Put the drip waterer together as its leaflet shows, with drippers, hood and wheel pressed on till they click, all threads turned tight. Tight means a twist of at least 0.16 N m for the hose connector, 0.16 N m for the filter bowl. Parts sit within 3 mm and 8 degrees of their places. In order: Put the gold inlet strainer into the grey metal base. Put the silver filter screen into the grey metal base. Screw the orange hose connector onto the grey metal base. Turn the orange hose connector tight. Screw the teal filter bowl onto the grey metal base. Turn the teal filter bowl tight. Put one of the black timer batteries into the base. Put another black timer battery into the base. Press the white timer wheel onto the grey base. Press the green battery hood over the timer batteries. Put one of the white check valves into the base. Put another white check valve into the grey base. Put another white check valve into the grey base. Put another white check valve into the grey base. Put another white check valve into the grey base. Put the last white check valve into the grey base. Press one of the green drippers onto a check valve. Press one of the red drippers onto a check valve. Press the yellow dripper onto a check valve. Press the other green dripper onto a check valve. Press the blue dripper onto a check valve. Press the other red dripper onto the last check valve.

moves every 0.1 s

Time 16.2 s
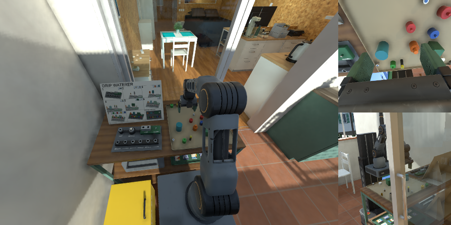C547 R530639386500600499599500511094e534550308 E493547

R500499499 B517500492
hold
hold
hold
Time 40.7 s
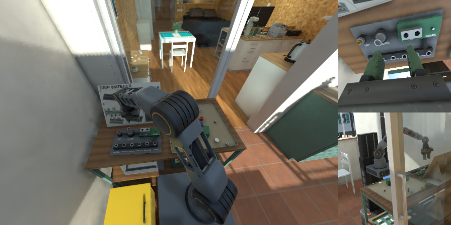C547 R447634361499600509600500506046e505552300 E493547

R566505508498500500500
R567511508498499499500
R566513507498499499500
R566514505498500499500
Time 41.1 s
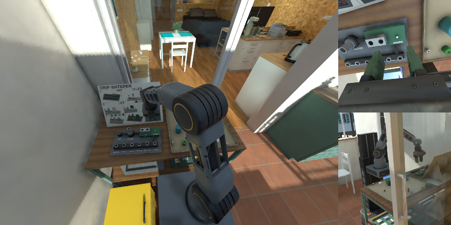C547 R479636365499600506600501506046e518546298 E493547

R566514503
R566514502499500499500
R566514501498500499500
R567515500
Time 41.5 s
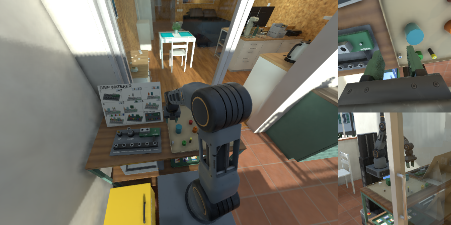C547 R508642365499600503600501506046e528543297 E493547

R566515499499500499500
R564515498498499499500
R557515498
R548514498499500499500
